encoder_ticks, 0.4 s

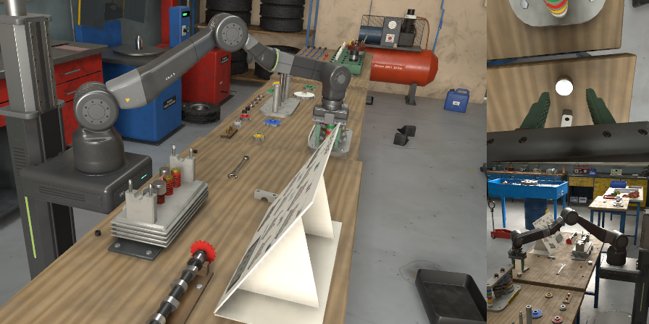R joints -36 68 34 0 78 126, 685 374 885, 0 0 -100, 100 1 0, 53. Torso joints 445. Base. Camera 797 -1052 1400, -25 88 -40, 96 29 5
1638,2823,2431,2047,2936,3479,53,445,0,0,2048

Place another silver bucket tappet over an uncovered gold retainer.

1638,2823,2436,2047,2931,3479,53,445,0,0,2048
